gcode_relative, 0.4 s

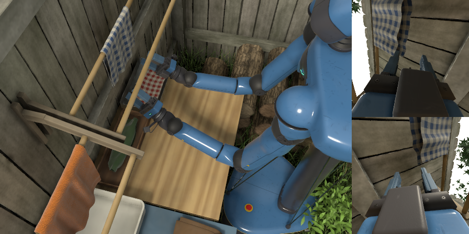R 713 -10 346, 78 25 57, -57 -8 82, 56. L 682 181 348, 82 -5 57, 58 8 -81, 57. Base. Camera 152 812 1423, 25 -47 -85, -91 -41 -5

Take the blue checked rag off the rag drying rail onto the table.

T1 G91 G1 X10.3 Y17.1 Z37.1 A1.4 B-9.5 C-0.2 S59.3
T2 G91 G1 X10.8 Y13.9 Z38.9 A-0.1 B-10.0 C1.6 S57.1
